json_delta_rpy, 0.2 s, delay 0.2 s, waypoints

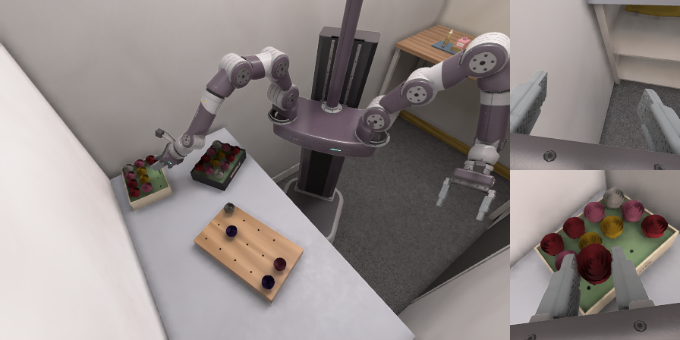R 480 -565 162, 25 -77 -58, -95 -31 0, 34. L 304 484 176, 75 -8 -65, -40 -85 -35, 94. Base. Camera 929 93 904, -57 -29 -77, -39 92 -5

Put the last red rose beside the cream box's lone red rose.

{"right": {"position": {"x": -30.8, "y": -67.6, "z": -30.0}, "rotation": {"roll": -0.2, "pitch": -0.1, "yaw": -3.7}, "grip": 0.34}, "left": {"position": {"x": 0.1, "y": -0.1, "z": 0.0}, "rotation": {"roll": 0.1, "pitch": 0.0, "yaw": 0.0}}, "base": {"forward": 0.1, "left": 0.1, "turn_left": 0.0}}
